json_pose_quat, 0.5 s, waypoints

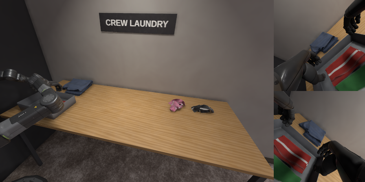R 614 -74 173, 14 1 -99, 98 12 14, 39, tips 15 20 124, 21 74 125, 4 74 126, -13 74 122, -28 76 110. L 616 118 172, 14 -2 -99, -98 15 -14, 39, tips 14 -20 125, 21 -74 126, 4 -74 125, -13 -74 122, -28 -76 109. Base. Camera -77 -1005 733, 83 24 -50, 29 -96 2
{"right": {"position": [0.614, -0.074, 0.173], "rotation": [0.048, 0.661, 0.747, 0.052], "gripper": 0.039, "thumb": [0.015, 0.020, 0.124], "index": [0.021, 0.074, 0.125], "middle": [0.004, 0.074, 0.126], "ring": [-0.013, 0.074, 0.122], "little": [-0.028, 0.076, 0.110]}, "left": {"position": [0.616, 0.118, 0.172], "rotation": [0.045, -0.649, 0.757, -0.055], "gripper": 0.039, "thumb": [0.014, -0.020, 0.125], "index": [0.021, -0.074, 0.126], "middle": [0.004, -0.074, 0.125], "ring": [-0.013, -0.074, 0.122], "little": [-0.028, -0.076, 0.109]}, "base": [0.000, 0.000, 0.000]}

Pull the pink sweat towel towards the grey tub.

{"right": {"position": [0.614, -0.076, 0.173], "rotation": [0.048, 0.661, 0.747, 0.053], "gripper": 0.038, "index": [0.021, 0.073, 0.125], "middle": [0.004, 0.073, 0.125]}, "left": {"position": [0.616, 0.117, 0.173], "rotation": [0.046, -0.649, 0.757, -0.054], "gripper": 0.038, "thumb": [0.015, -0.020, 0.125], "index": [0.021, -0.073, 0.126], "ring": [-0.013, -0.073, 0.122], "little": [-0.027, -0.076, 0.109]}, "base": [0.008, -0.046, 0.001]}
